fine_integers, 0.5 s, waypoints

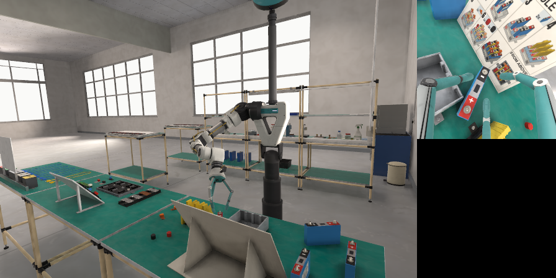R 647 -61 146, 59 34 -73, 49 -87 0, 65, tips 0 -39 200, 34 20 200, -34 19 200. Base. Camera 1517 473 622, -83 -54 -14, -54 84 -4
64697,-6103,14649,-26708,-6980,-10459,6510,0,-3871,19955,3404,1960,19955,-3370,1934,19954,0,0,0

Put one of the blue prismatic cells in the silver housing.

64677,-6193,11308,-26696,-7123,-10525,6363,0,-3779,19953,3296,1952,19955,-3264,1927,19954,-9,8,-2
